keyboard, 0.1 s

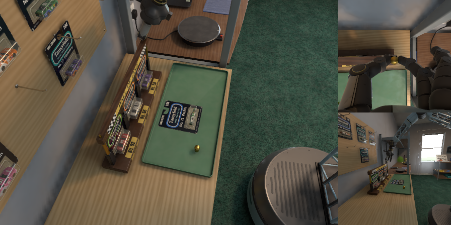R -111 667 856, -37 91 18, 30 -7 95, 13, tips 0 -20 174, 30 95 176, 0 16 178, -30 94 176. Base. Camera 1700, -2 82 57, 100 2 0

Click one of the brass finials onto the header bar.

> a1 f4 x13
